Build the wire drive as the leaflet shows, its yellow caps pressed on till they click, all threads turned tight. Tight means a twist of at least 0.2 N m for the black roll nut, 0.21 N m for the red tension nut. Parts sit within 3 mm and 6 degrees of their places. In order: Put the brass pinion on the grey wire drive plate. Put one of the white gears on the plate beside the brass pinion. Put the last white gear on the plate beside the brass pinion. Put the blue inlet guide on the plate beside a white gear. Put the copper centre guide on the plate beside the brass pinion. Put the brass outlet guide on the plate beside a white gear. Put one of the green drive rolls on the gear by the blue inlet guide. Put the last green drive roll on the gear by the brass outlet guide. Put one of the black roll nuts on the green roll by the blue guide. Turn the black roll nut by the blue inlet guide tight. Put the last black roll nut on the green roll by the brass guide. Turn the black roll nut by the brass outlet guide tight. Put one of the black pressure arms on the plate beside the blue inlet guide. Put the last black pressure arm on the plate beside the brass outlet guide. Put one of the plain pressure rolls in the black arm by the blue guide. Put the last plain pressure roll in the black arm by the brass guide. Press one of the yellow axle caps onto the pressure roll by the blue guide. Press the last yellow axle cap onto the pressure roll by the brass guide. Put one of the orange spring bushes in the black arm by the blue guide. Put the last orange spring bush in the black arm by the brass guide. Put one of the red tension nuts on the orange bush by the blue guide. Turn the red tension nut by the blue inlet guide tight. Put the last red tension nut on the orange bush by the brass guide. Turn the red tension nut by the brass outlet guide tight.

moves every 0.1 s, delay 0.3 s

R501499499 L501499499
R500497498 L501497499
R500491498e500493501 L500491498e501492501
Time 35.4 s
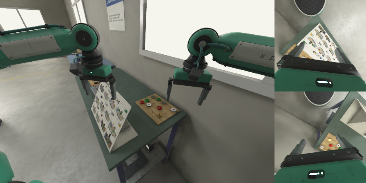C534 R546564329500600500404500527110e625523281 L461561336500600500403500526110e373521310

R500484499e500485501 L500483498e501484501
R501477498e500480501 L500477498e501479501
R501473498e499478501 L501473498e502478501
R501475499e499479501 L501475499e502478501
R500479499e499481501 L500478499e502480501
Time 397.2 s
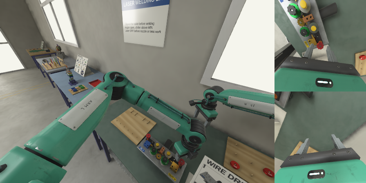C534 R598627353500600500490500599078e638546273 L555638310500600500596500529046e474550341

L489451508500500500508e481477499
L490456507e484480498
L491462506500500501504e489483497
L493471504
L495480502
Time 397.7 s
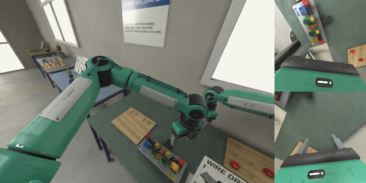C534 R598627353501600500490500599078e639546273 L550611316501600500596499529076e462535341

L497489501
hold
hold
hold
hold
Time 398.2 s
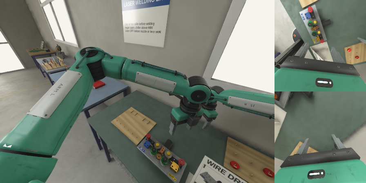C534 R598627353501600500490500599078e639546273 L547597319500600500596500529080e458528340

hold
hold
hold
hold
hold
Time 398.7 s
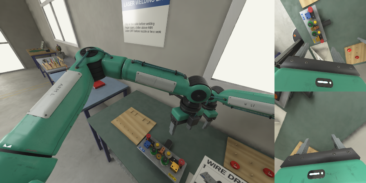C534 R598627353501600500490500599078e639546273 L547597319500600500596500529080e458528340

hold
hold
hold
hold
hold
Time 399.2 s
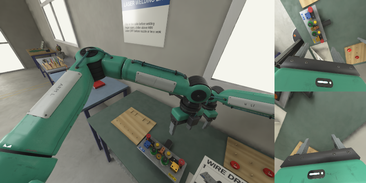C534 R598627353501600500490500599078e639546273 L547597319500600500596500529080e458528340

done
